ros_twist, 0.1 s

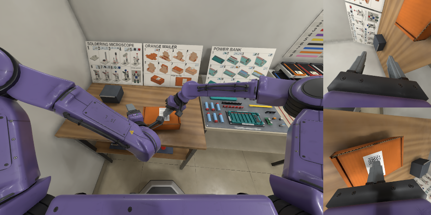R 499 -22 910, 0 50 -87, 0 87 50, 0. L 420 138 1023, 82 43 -39, -42 0 -91, 60. Base. Head 0 52. Camera 127 0 1436, 62 0 -78, 0 -100 0

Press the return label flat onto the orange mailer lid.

right_twist: {linear: {x: -0.019, y: -0.001, z: -0.037}, angular: {x: 0.00, y: 0.00, z: 0.00}}
right_gripper: {position: 0.000}
left_twist: {linear: {x: 0.000, y: 0.000, z: 0.000}, angular: {x: 0.00, y: 0.00, z: 0.00}}
left_gripper: {position: 0.060}
cmd_vel: {linear: {x: 0.000, y: 0.000}, angular: {z: 0.00}}
head: {pan: 0.00, tilt: 0.00}
